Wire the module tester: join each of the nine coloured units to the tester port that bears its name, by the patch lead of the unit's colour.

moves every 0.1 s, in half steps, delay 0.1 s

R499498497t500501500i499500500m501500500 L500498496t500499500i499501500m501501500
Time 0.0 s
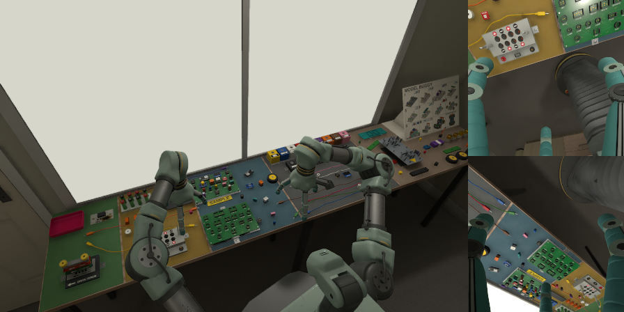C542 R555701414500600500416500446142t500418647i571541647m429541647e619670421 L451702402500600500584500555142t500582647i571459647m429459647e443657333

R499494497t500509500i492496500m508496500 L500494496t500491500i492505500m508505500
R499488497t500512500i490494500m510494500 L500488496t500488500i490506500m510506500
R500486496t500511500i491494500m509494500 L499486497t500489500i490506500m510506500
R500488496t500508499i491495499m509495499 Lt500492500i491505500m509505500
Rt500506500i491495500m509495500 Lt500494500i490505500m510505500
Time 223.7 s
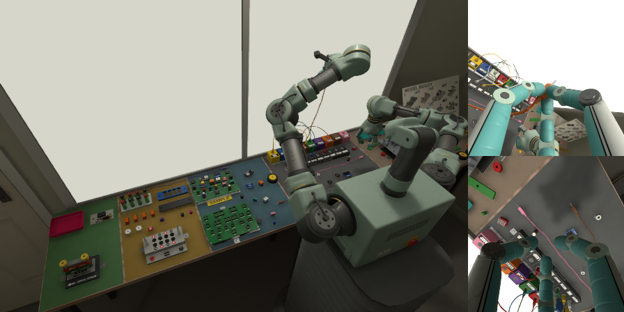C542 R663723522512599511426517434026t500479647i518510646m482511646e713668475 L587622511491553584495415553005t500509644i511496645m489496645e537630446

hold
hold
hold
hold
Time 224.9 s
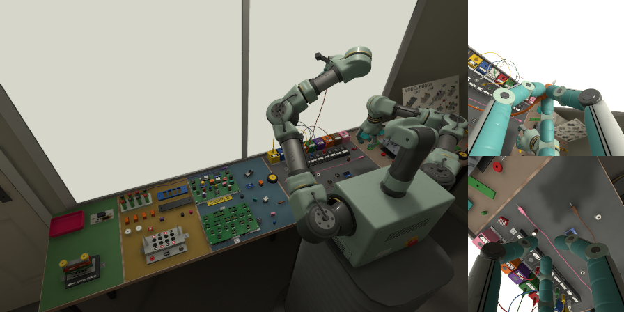C542 R662723522512599511426517434026t500479647i518510646m482511646e713668476 L589624511491553584495415553005t500509644i511496645m489496645e538631446

L520536494
L519546493
L519554493
L515564490501498498500
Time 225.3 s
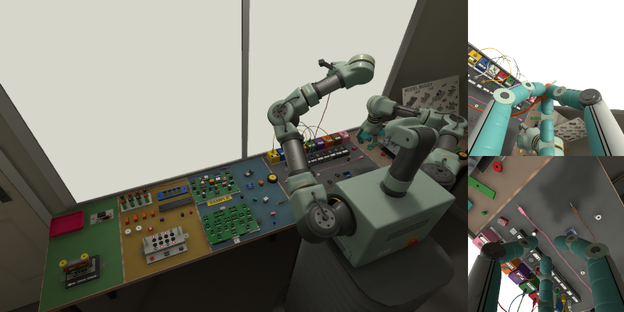C542 R662723522512599511426517434026t500479647i518510646m482511646e713668476 L592630510491553584495415553005t500509644i511496645m489496645e539633447

L513570489e499546518
L507574485499496497500e493546515
L499576483498494499500
L485578479497492498500
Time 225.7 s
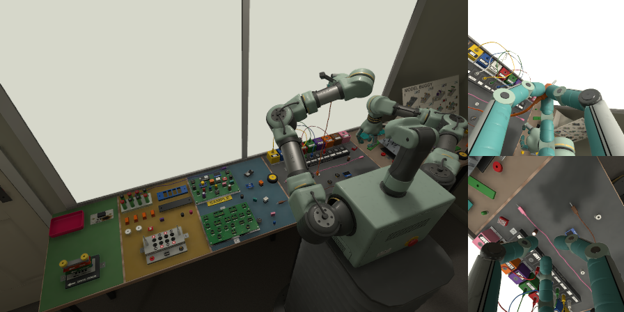C542 R662723522512599511426517434026t500479647i518510646m482511646e713668476 L595642509490553584493415553005t500509644i511496645m489496645e538638449

L473578475497492498500
L459574471498490496500
L445570467498488496500
L431566463496486495500e442524488
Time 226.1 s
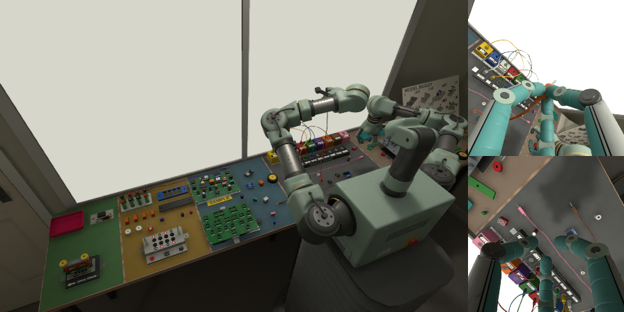C542 R662723522512599511426517434026t500479647i518510646m482511646e713668476 L590655506487554583489416553005t500509644i511496645m489496645e533642449

L421560461494484494500e433520483
L411556458494482494500e428514475
L401550454494480494500e422506467
L395546450493480496500e416508461
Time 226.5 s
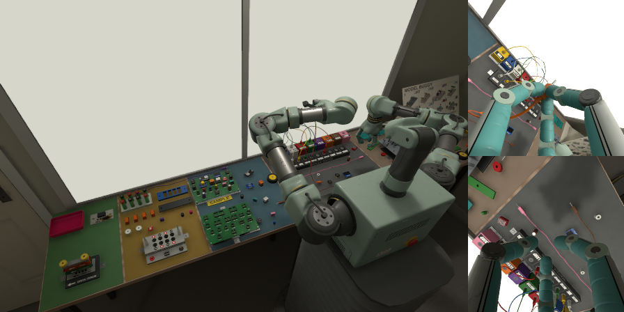C542 R662723522512599511426517434026t500479647i518510646m482511646e713668476 L577665500481557580482418554005t500509644i511496645m489496645e522645446

L388542446493480496500e411510453
R499496497 L384542444493480496500e409518450
L383544443494480494500e409522442
L384548444494478494500e412524440
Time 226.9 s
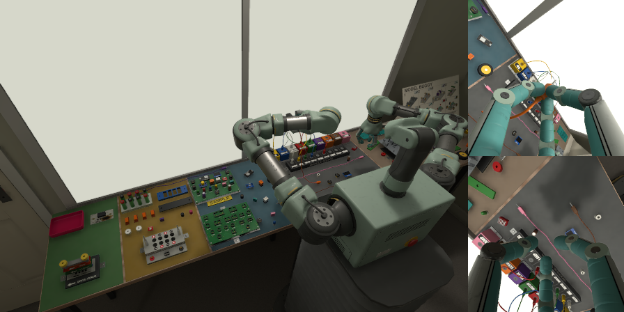C542 R662723522512599511426517434026t500479647i518510646m482511646e713668475 L559673492474560576474420554005t500509644i511496645m489496645e508645439

L386550445492474493500e418524439
L389556447491470492500
L391560448490466489500
L397566449490464489500
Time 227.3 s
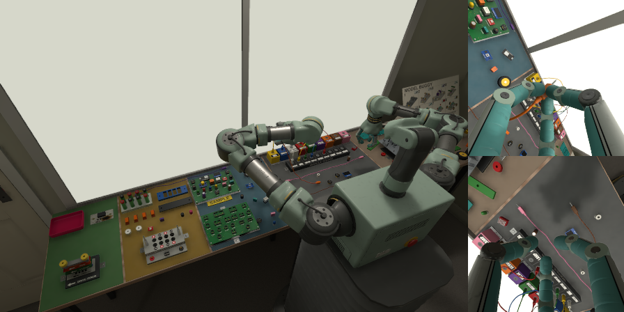C542 R662723522512599511426517434026t500479647i518510646m482511646e713668475 L540682483466564569463424553005t500509644i511496645m489496645e494648429

L400572449490462489500
L406576450489462491500e454540453
L410582452489462491500
L415584455488460488500
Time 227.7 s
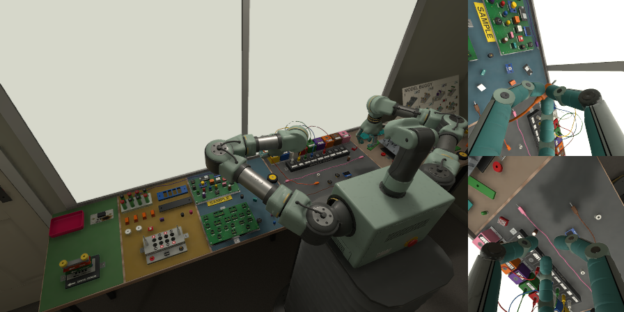C542 R662723522512599511426517434026t500479647i518510646m482511646e713668475 L524694475457570557448429548005t500509644i511496645m489496645e484652419

R498498496 L418588457488458488500
R488500493501502498500 L423588458488454488500
R473506486502504497500 L428588461488454488500
R448514478503506495500 L433584464488454488500
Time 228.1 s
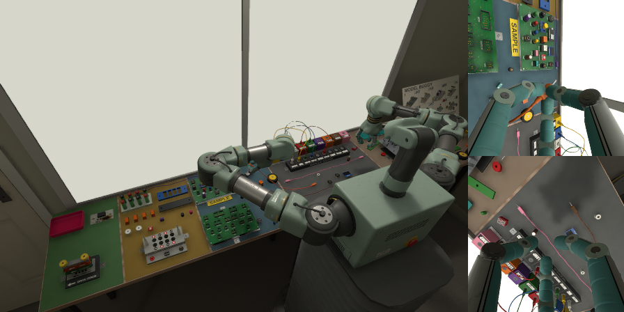C542 R662724522513599511426517435026t500479647i518510646m482511646e713668475 L510709468450576541433436538005t500509644i511496645m489496645e478659412

R425522469504508493500 L436582466487454487500e483552478
R403528460505512491500 L443576468487454487500e485546482
R388534453506514490500 L448572471489456487500e492538486
R380538451506516490500 L454564475491458488500e496532491
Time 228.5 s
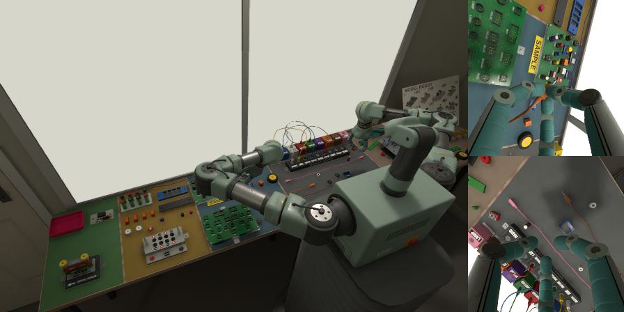C542 R650727517517598513424521439026t500479647i518510646m482510646e706668480 L500723463447582522421443523005t500509644i511496645m489496645e475666408

R377538451507516488500 L461558476490462489500
R377538451506516490500 L466548479491470492500
R377538451509516489500 L472542481494478494500
R378538450508516491500 L477534484498488496500
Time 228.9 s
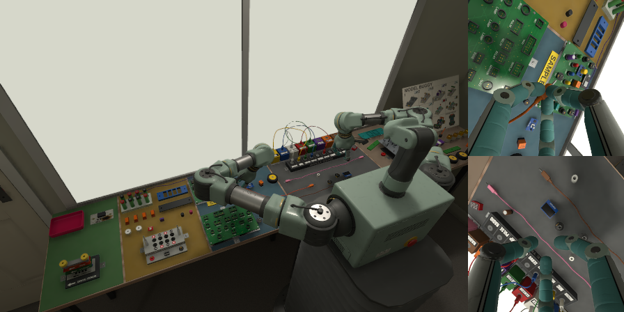C542 R630734510525596515420529447026t500479647i518510646m482511646e687668490 L493733459449586506414449509005t500509644i511496645m489496645e474671406

R385536451508514491500 L482528484
R417526464504510493500 L487516490
hold
hold
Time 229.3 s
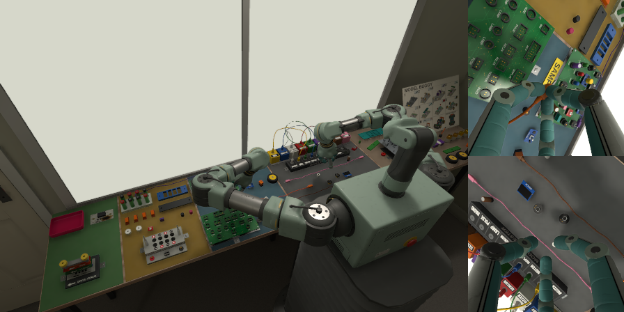C542 R612740503531594516418535454026t500479647i518510646m482511646e664668494 L490738457451587504413450506005t500509644i511496645m489496645e473675403

hold
hold
hold
hold
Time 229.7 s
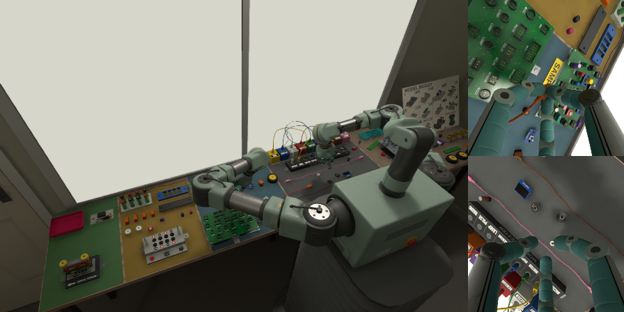C542 R612740503531594516418535454026t500479647i518510646m482511646e662668494 L490738457450587504414450506005t500509644i511496645m489496645e473675403

R503498499 L504498500
L506498501
hold
hold
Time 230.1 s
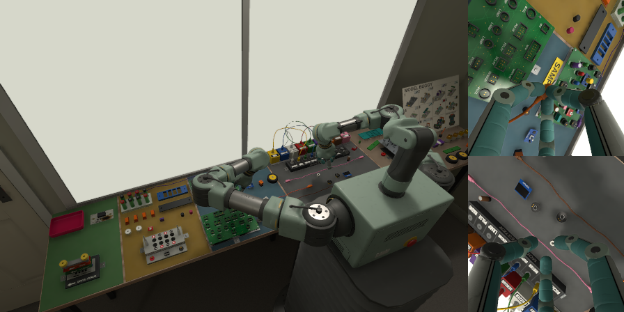C542 R612740503531594516418535454026t500479647i518510646m482511646e662668494 L490738457450587504413450506005t500509644i511496645m489496645e473675404

hold
hold
R464510483502506497500 L499500497
R425524469504510493500e396516498 L498504496
R389536456506514490500e354522491 L496506495
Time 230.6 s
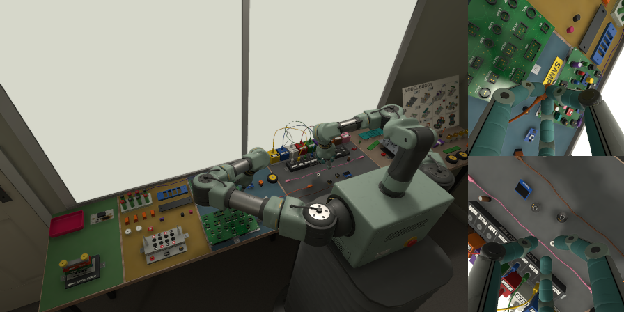C542 R612741503532594516418535455026t500479647i518510646m482510646e661668495 L491738457450587504414450506005t500509644i511496645m489496645e473675404

R379540452507514488500e344528480 L494506494
R385534454508514491500
R399532458507512492500
R425524466506510494500
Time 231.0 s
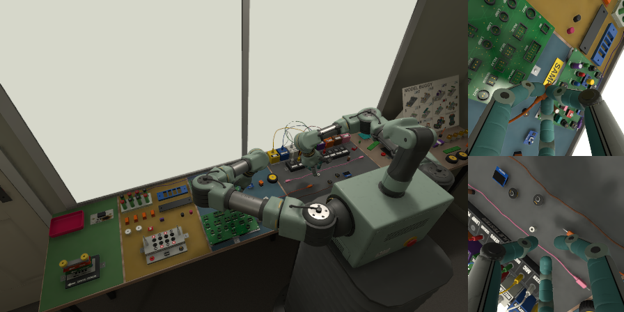C542 R593747496539591516417542463026t500479647i518510646m482511646e637671492 L490739457450587504413450506005t500509644i511496645m489496645e473676403

R449516476505508496500
R473508486
R488504493
hold
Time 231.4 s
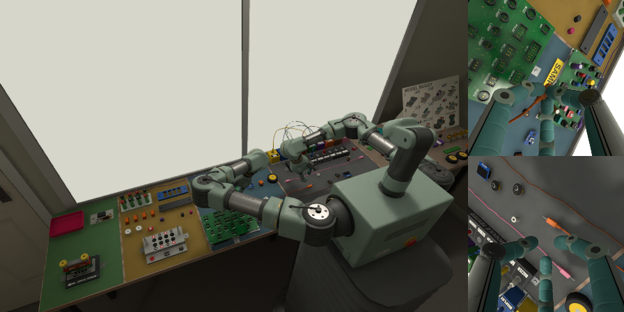C542 R582751492543589517417546468026t500479647i518510646m482511646e623673488 L490739457450587504413450506005t500509644i511496645m489496645e473676403

R501498498
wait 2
R505504496501498498500
R508514491500498496500
R511526486503496490500
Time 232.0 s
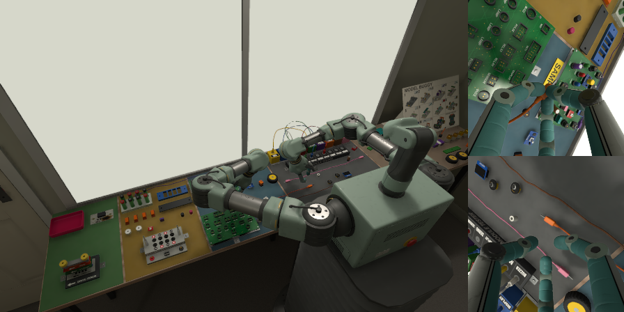C542 R582751492543589517417546468026t500479647i518510646m482511646e623674488 L490739457450587504413450506005t500509644i511496645m489496645e473676403

R513534482505494489500
R512532484505494489500
R511526486503494490500
R508516491
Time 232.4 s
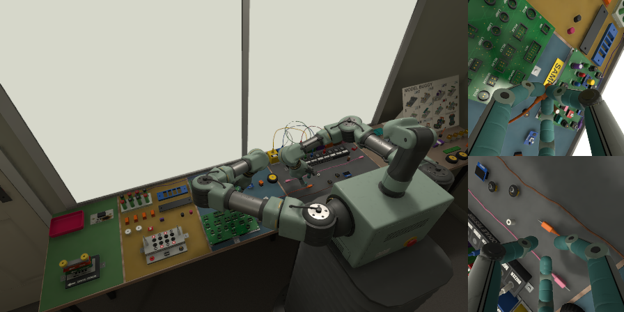C542 R583756489547586520421551467026t500479647i518510646m482511646e620677486 L490739457450587504413450506005t500509644i511496645m489496645e473676403

hold
hold
hold
hold
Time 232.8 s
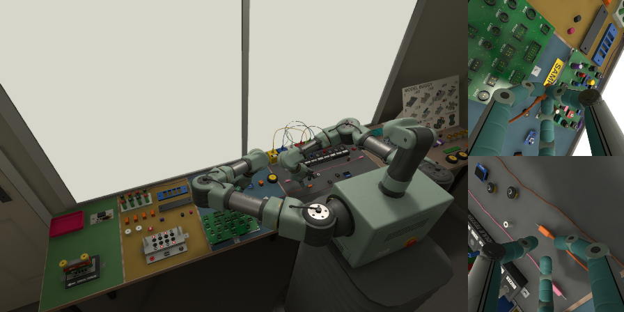C542 R584758488549585521423553466026t500479647i518510646m482511646e618678486 L490739457450587504413450506005t500509644i511496645m489496645e473676403

hold
R507502500502500497500
R514506504504500493500
R524516507508500486500
R530522511509502482500
R532526510509502482500
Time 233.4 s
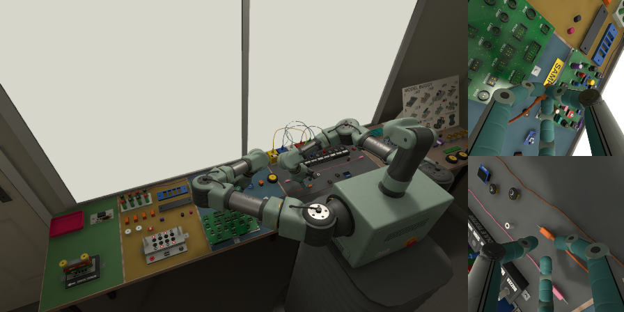C542 R585759489552583523424556467026t500479647i518510646m482511646e617679485 L490739457450587504413450506005t500509644i511496645m489496645e473676403

R527528509507502485500
R519528504505500491500
R512528503503500495500
R509526501
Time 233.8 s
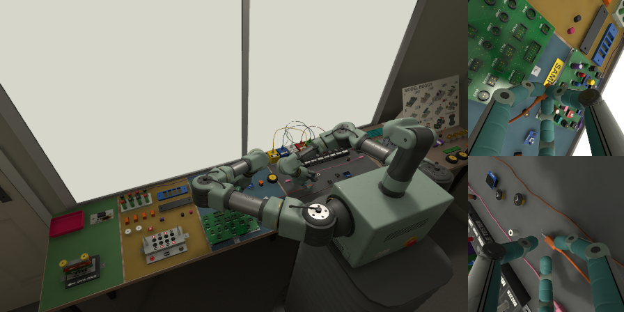C542 R590764491559576525430564470026t500479647i518510646m482511646e615683483 L490739457450587504413450506005t500509644i511496645m489496645e473676403

R507524500e501534494
R504516500
hold
R505504499
